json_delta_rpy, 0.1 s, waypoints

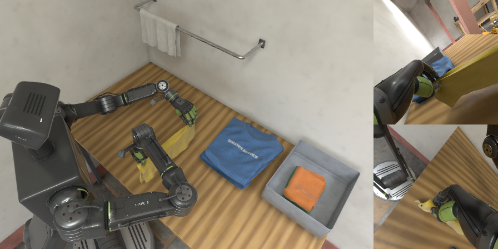R 315 23 946, 14 -35 -93, -31 87 -37, 3, tips 16 41 122, 21 60 125, 4 58 125, -12 55 122, -28 56 109. L 603 126 949, 15 -44 -89, -30 83 -46, 3, tips 17 -43 122, 22 -62 126, 4 -60 125, -13 -55 121, -28 -57 109. Base. Camera 199 -600 1924, 31 57 -76, 88 -48 0

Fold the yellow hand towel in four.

{"right": {"position": {"x": -2.0, "y": 6.8, "z": -20.0}, "rotation": {"roll": -4.0, "pitch": -1.4, "yaw": 0.1}, "grip": 0.00, "thumb": {"thumb_x": 1.1, "thumb_y": 12.6, "thumb_z": -5.5}, "index": {"index_x": -0.9, "index_y": -10.5, "index_z": -3.6}, "middle": {"middle_x": -0.1, "middle_y": -2.8, "middle_z": -1.6}, "ring": {"ring_x": 0.0, "ring_y": 0.1, "ring_z": -0.2}, "little": {"little_x": 0.1, "little_y": 0.0, "little_z": 0.0}}, "left": {"position": {"x": -2.0, "y": 6.8, "z": -20.0}, "rotation": {"roll": -2.9, "pitch": -1.3, "yaw": 0.3}, "grip": 0.01, "thumb": {"thumb_x": -0.4, "thumb_y": -10.5, "thumb_z": -3.8}, "index": {"index_x": -1.1, "index_y": 12.3, "index_z": -4.3}, "middle": {"middle_x": 0.2, "middle_y": 4.9, "middle_z": -2.2}, "ring": {"ring_x": 0.0, "ring_y": 0.1, "ring_z": 0.0}, "little": {"little_x": 0.1, "little_y": -0.9, "little_z": 0.0}}, "base": {"forward": 0.2, "left": 0.1, "turn_left": 0.0}}
